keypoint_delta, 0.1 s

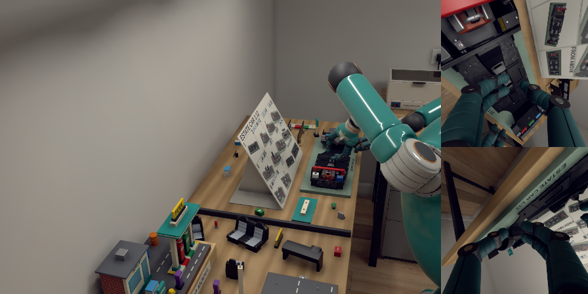R 506 831 1554, -65 63 43, -75 -41 -52, 20, tips 0 -19 145, 12 18 147, -12 18 147. L 380 803 1476, -34 86 38, -59 -51 62, 16, tips 0 17 145, 12 -17 147, -12 -16 147. Base. Camera 1688, -3 46 89, 100 6 0

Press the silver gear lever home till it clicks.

R500500500503502502497498498t500500500i500500500m500500500 L500499500503503497498498502t500500500i500500500m500499500
